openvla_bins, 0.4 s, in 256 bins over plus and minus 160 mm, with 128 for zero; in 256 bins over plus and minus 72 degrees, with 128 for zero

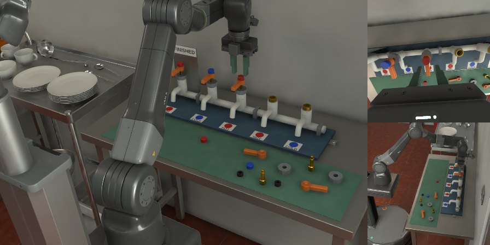R 190 -174 1522, 9 83 55, 82 25 -52, 32. Base. Camera 894, -9 -83 -55

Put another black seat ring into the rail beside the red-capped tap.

121 176 77 128 128 128 75 128 128 128
